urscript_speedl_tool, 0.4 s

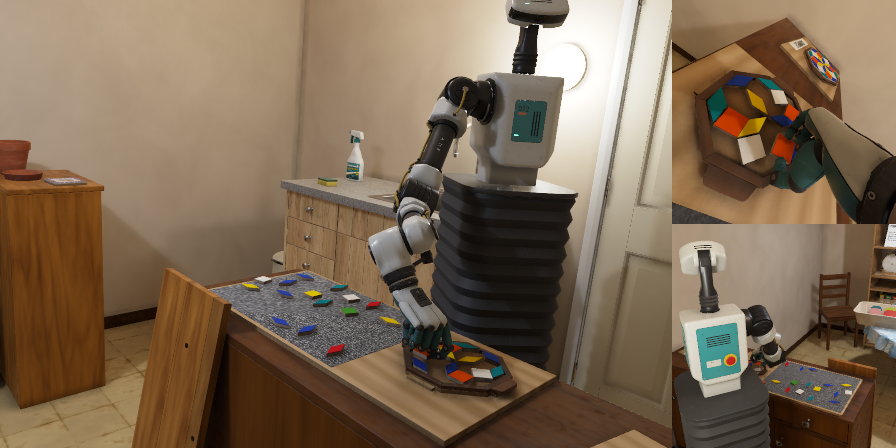R 205 463 971, 0 100 0, 66 0 -75, 18, tips 17 24 107, 17 69 108, 6 45 63, -10 43 56, -22 41 51. Base. Camera 496, 1 21 98, 100 -7 0

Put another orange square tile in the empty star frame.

speedl(in_tool([0.004, -0.002, 0.026, 0.00, 0.00, 0.07]), a=5)
rq_move(248)
set_thumb([0.000, 0.000, 0.000])
set_index([0.000, 0.000, 0.000])
set_middle([0.000, 0.000, 0.000])
set_ring([0.000, 0.000, 0.000])
set_little([0.000, 0.000, 0.000])
set_base([0.000, 0.000, 0.000])
